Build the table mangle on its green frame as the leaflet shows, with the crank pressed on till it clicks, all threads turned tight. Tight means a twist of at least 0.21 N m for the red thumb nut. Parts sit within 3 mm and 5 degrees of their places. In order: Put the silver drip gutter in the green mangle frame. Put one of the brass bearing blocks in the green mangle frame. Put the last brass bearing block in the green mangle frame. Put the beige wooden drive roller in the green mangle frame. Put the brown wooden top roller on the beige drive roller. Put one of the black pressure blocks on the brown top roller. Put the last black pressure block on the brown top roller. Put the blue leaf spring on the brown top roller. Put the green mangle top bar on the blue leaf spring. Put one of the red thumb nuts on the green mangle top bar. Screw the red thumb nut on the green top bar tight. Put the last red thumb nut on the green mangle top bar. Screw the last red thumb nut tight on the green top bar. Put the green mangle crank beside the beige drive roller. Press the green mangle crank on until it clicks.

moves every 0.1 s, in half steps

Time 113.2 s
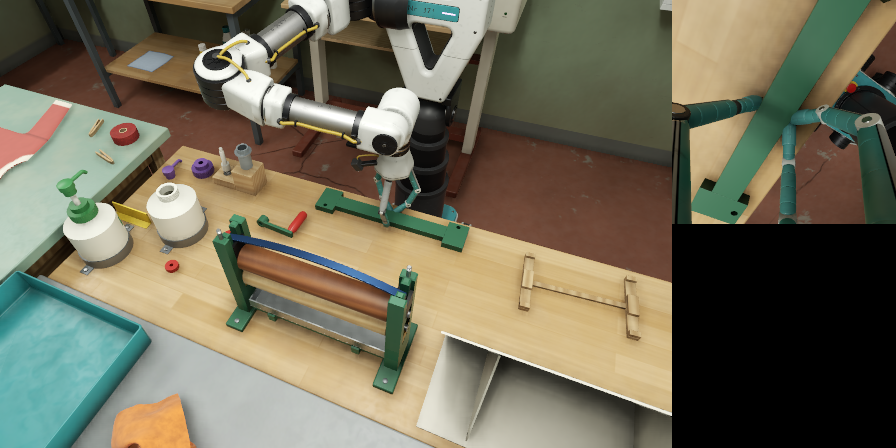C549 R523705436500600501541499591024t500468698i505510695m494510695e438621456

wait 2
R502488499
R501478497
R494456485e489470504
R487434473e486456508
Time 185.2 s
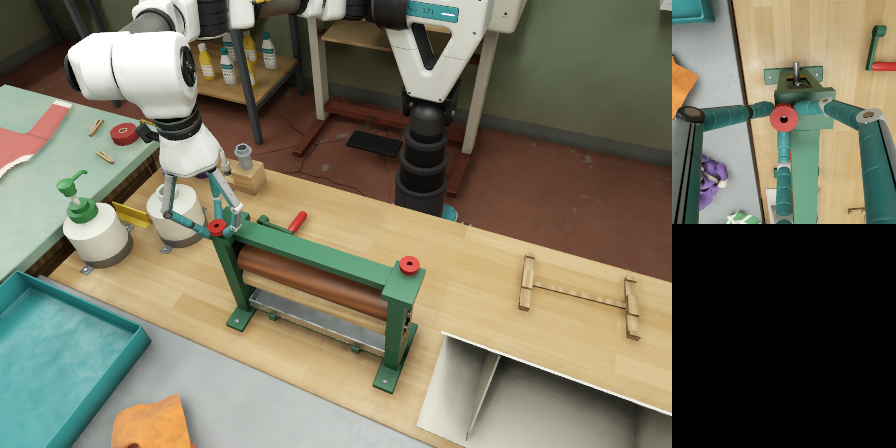C549 R443642374500600500590500544023t500482698i516509699m484509699e435587461

R503496501500658500500e504492499
R503496501500658500500
R503496501500658500500
R503496503500656500500
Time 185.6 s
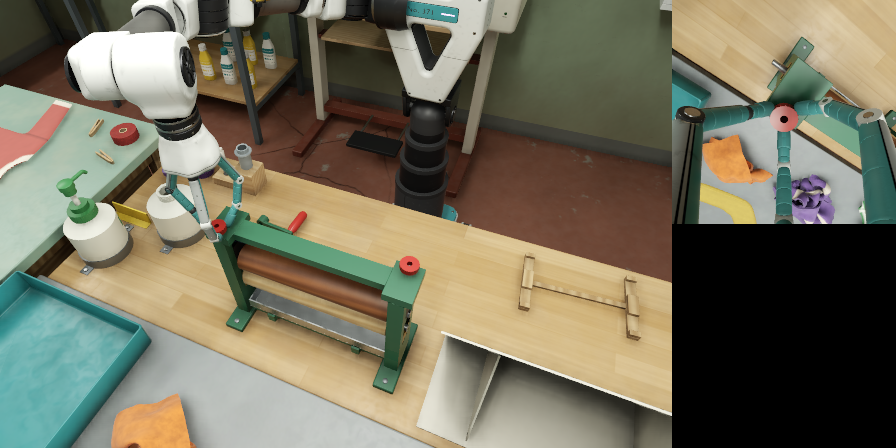C549 R443642374500600500590500457023t500482698i516510699m484509699e435586462

R503496503500648500500
R503496503500608500500
hold
Rt500508498i486494495m512491495
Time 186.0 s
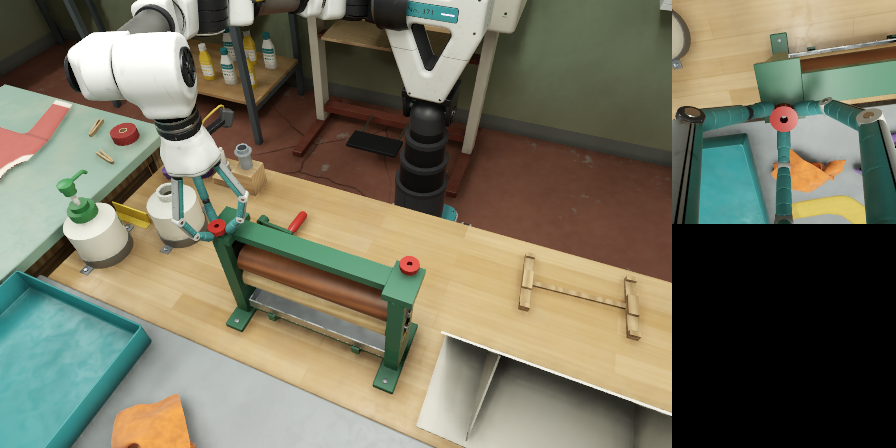C549 R443642374500600500544500410023t500482698i515510699m484509699e435585462

hold
R503496501501502502500
Ri487493495m513492495
hold
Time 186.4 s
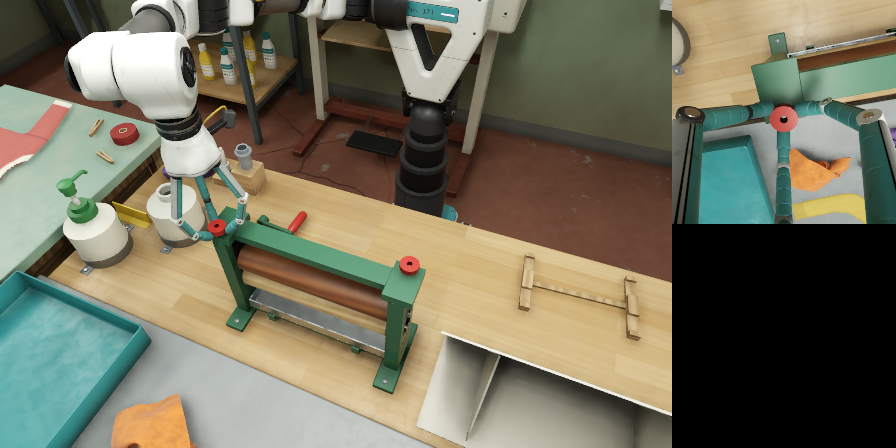C549 R443642374500600500541500409024t500481698i515510699m484509699e435585462

R503496501500474500500t500504499i493497498m507496498
R503494501500426500500t500501500i499500500m499500500
R503494503500380500500t500499500i501500500
R503496503500356500500t500498500i501500500m499501500
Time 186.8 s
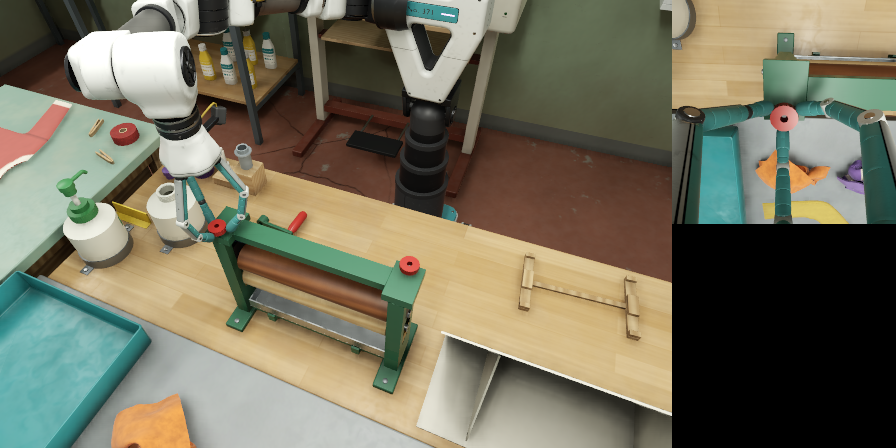C549 R443642374500600500568500427027t500480699i516512699m482509699e435586462

R503498503500346500500t500498500i502500500m499502500
R503498501500344500500t500497500i502501500m498502500
R503498501500342500500t500498500
R503496501501342502500i503501500m498501500
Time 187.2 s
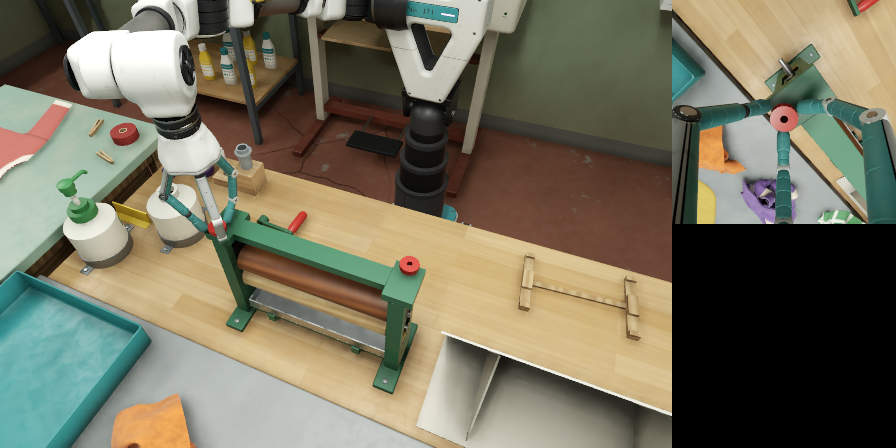C549 R442642374500600500600500506033t500477699i519512699m480511699e435587462

R504496500501342502500t500499500m498501500
R504496500501344502500t500498500i502500500m499501500
R504498500500344500500t500498501i502500500m499501500
R503498501500344500500
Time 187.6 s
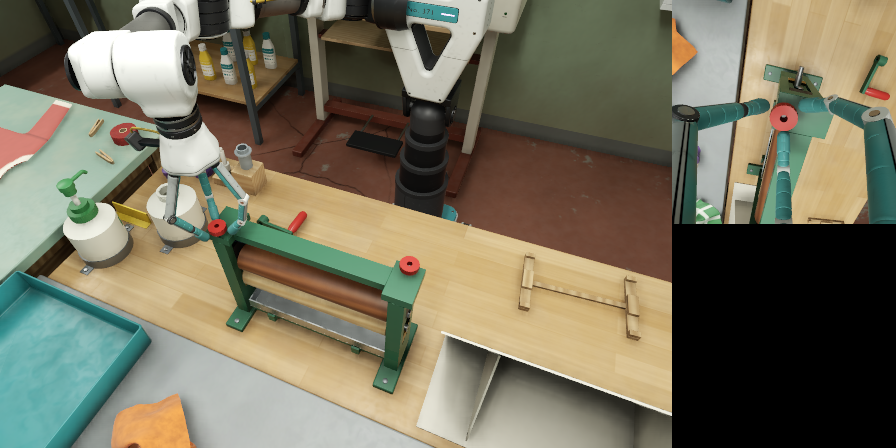C549 R443641374500600500558500582037t500475699i521513699m478512699e435587461

R503498501500342500500
R503498501500342500500
R503498503500342500500
R503498503500342500500
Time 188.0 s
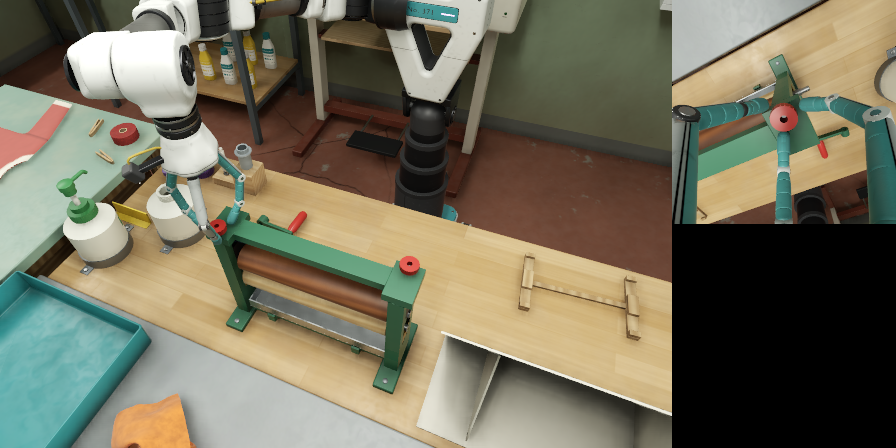C549 R443642374500600500472500596038t500475700i522513699m478512699e435588461

R503498503501342502500
R503496501501344502500
R503496501501344502500e503496497
R503496501500344500500
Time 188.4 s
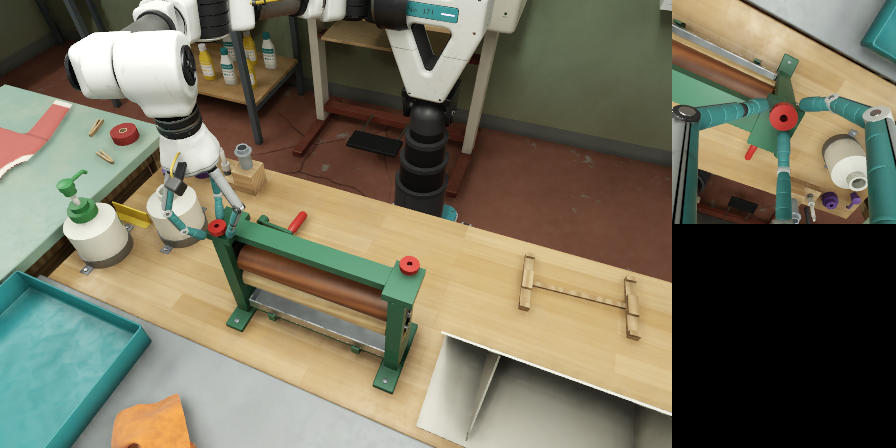C549 R443642374499600500408499538038t500475700i522513699m478512699e435588461

R503496501500342500500
R503498501502342499500
R504500500502342499500t500506500i496498500m504498500
R504500500500344500500
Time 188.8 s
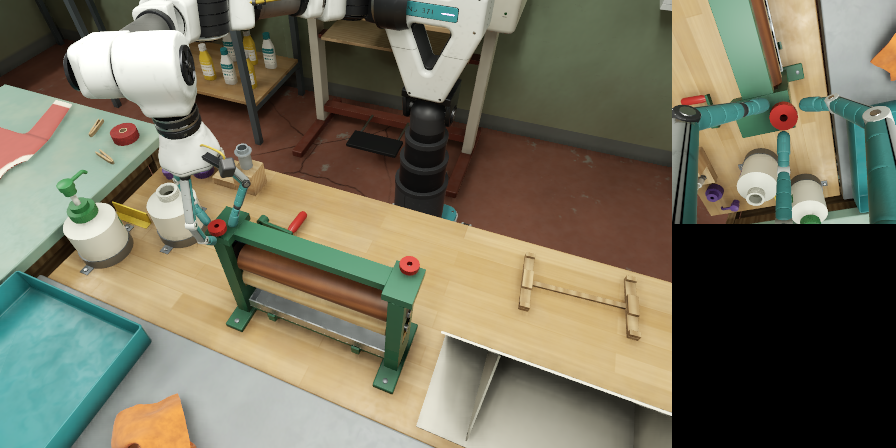C549 R442642374500600500413500452036t500476700i522512699m479512699e435588461

R505500502500396500500t500506500i496498500m504498500
R503498503500492500500t500504500i496498500m504498500
R503498501500580500500t500502499i499500500m501500500
R502498499500632500500t500506498i494496498m506497498
